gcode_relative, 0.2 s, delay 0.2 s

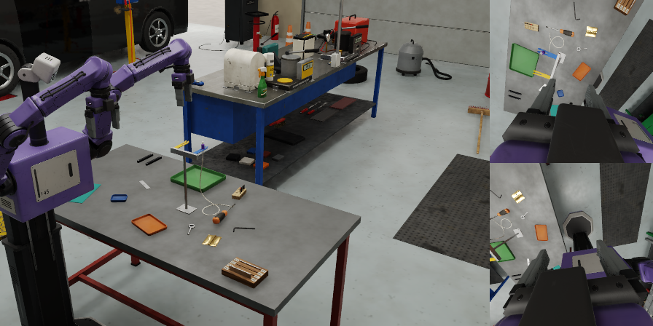R 352 65 578, 0 0 -100, 0 -100 0, 94. L 332 501 562, 5 1 -100, 24 -97 0, 60. Base. Camera 1750 -1054 1257, -53 74 -42, 81 58 1

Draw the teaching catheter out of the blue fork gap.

T2 G91 G1 X4.0 Y7.1 Z-9.0 A0.6 B-1.5 C7.9 S60.0
